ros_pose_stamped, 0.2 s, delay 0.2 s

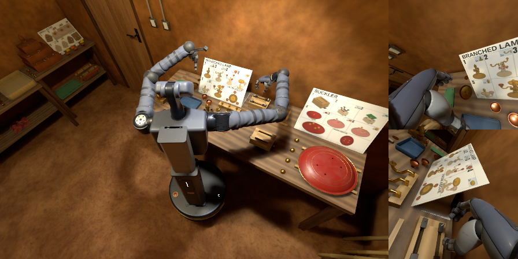R 514 -530 167, 5 6 -100, 72 69 8, 44, tips 15 17 124, 24 76 126, 6 76 125, -10 40 66, -22 39 60. L 608 -54 353, 0 0 -100, -100 0 0, 96, tips 15 12 123, 21 -106 124, 4 -106 125, -13 -107 122, -28 -104 102. Base. Camera -578 -211 1165, 59 13 -80, 6 -99 -12
right_pose: {position: {x: 0.5143, y: -0.5298, z: 0.1673}, orientation: {x: 0.390, y: 0.920, z: 0.039, w: 0.011}}
right_gripper: {position: 0.0439}
right_thumb: {thumb_x: 0.0152, thumb_y: 0.0172, thumb_z: 0.1244}
right_index: {index_x: 0.0238, index_y: 0.0758, index_z: 0.1256}
right_middle: {middle_x: 0.0059, middle_y: 0.0763, middle_z: 0.1254}
right_ring: {ring_x: -0.0101, ring_y: 0.0403, ring_z: 0.0662}
right_little: {little_x: -0.0217, little_y: 0.0387, little_z: 0.0598}
left_pose: {position: {x: 0.6083, y: -0.0541, z: 0.3532}, orientation: {x: -0.708, y: 0.707, z: 0.000, w: 0.000}}
left_gripper: {position: 0.0960}
left_thumb: {thumb_x: 0.0151, thumb_y: 0.0120, thumb_z: 0.1231}
left_index: {index_x: 0.0211, index_y: -0.1057, index_z: 0.1242}
left_middle: {middle_x: 0.0040, middle_y: -0.1062, middle_z: 0.1253}
left_ring: {ring_x: -0.0125, ring_y: -0.1069, ring_z: 0.1216}
left_little: {little_x: -0.0281, little_y: -0.1044, little_z: 0.1022}
base: {forward: 0.0000, left: 0.0000, turn_left: 0.000}

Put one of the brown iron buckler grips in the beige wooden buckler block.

right_pose: {position: {x: 0.5506, y: -0.5139, z: 0.1150}, orientation: {x: 0.282, y: 0.959, z: 0.041, w: 0.013}}
right_thumb: {thumb_x: 0.0152, thumb_y: 0.0175, thumb_z: 0.1244}
right_middle: {middle_x: 0.0059, middle_y: 0.0762, middle_z: 0.1254}
right_ring: {ring_x: -0.0101, ring_y: 0.0404, ring_z: 0.0661}
right_little: {little_x: -0.0215, little_y: 0.0387, little_z: 0.0597}
left_pose: {position: {x: 0.6083, y: -0.0539, z: 0.3532}, orientation: {x: -0.708, y: 0.707, z: 0.000, w: 0.000}}
